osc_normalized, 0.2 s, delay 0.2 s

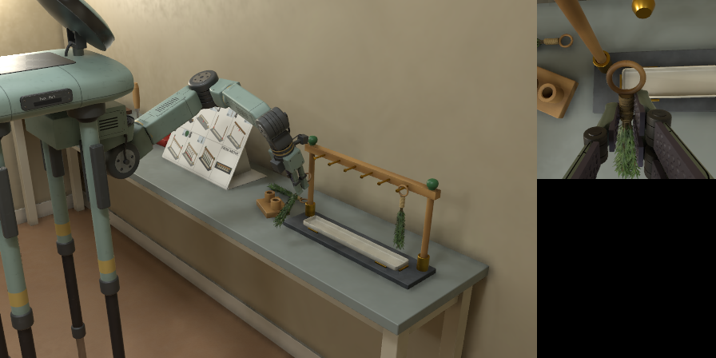R 630 -344 167, 47 5 -88, -1 -100 -7, 13. Base. Camera -521 -1514 892, 61 69 -40, 75 -66 1

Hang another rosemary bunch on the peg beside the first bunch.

[-0.025, -0.336, 0.039, -0.013, -0.240, -0.012, 0.84, 0.000, 0.000, 0.000]
